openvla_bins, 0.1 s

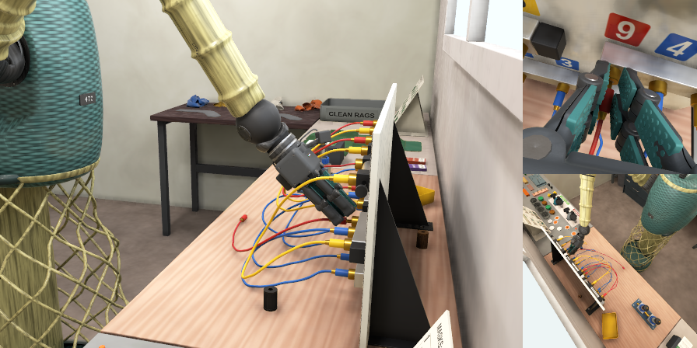R 152 68 1022, 68 73 1, -27 27 -93, 13. Camera 527, 0 -96 -27

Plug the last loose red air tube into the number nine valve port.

131 128 127 128 128 128 0
